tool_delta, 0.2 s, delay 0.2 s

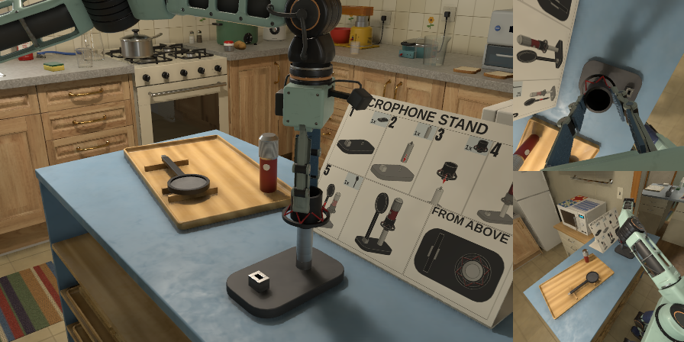R 81 330 726, 0 100 0, -32 0 -95, 51. Base. Camera 490, 0 37 93, 100 0 0

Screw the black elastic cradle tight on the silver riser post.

R501502500499500501517 B500500500
